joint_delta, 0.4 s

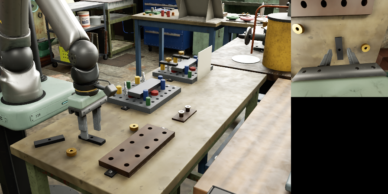R joints 21 23 10 115 -6 42 -10, 483 -99 33, 0 0 -100, 6 -100 0, 46. Torso joints 462. Base. Camera 1055 -666 483, -51 76 -40, 83 55 -2

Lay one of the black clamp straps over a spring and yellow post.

R497519495508494473504500 B500500500
